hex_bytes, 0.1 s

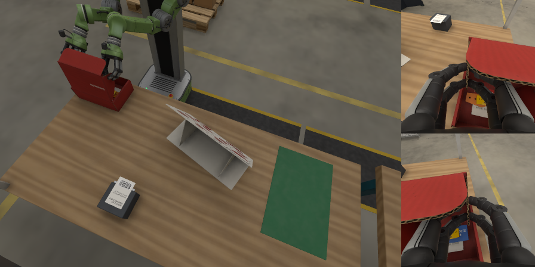R -618 723 734, -38 57 -73, -88 3 48, 0, tips 19 -7 146, 18 6 145, -18 7 146, -18 -6 146. L -410 722 661, -18 57 -80, -98 -3 19, 0, tips 19 6 145, 18 -7 146, -18 -8 145, -18 5 145. Base. Camera 1716, 4 89 45, 100 -4 0

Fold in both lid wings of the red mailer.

7848177D582B8F77FFFFF8008008008008008008008008008008008007867E87D97D490E805FF5800800800800800800800800800800800800800800800
